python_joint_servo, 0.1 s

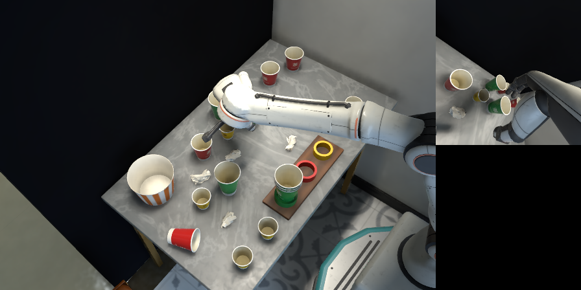R joints -18 19 85 -68 73 29, 706 45 178, -8 -40 -91, 93 -35 7, 94, tips 22 8 177, 34 124 178, 9 124 178, -14 57 93, -30 55 84. Torso joints 234. Base. Camera 178 628 1152, 42 -38 -82, -74 -67 -7
arm.servo_j([-0.317, 0.336, 1.476, -1.192, 1.282, 0.510])
arm.gripper.move(0.094)
arm.move_thumb(0.022, 0.008, 0.177)
arm.move_index(0.034, 0.124, 0.178)
arm.move_middle(0.009, 0.124, 0.178)
arm.move_ring(-0.014, 0.057, 0.093)
arm.move_little(-0.030, 0.055, 0.084)
torso.move(0.234)
base.move(0.000, 0.000, 0.000)

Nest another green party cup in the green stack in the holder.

arm.servo_j([-0.227, 0.442, 1.312, -1.058, 1.225, 0.523])
arm.move_thumb(0.022, 0.009, 0.177)
arm.move_ring(-0.014, 0.057, 0.094)
arm.move_little(-0.030, 0.056, 0.084)
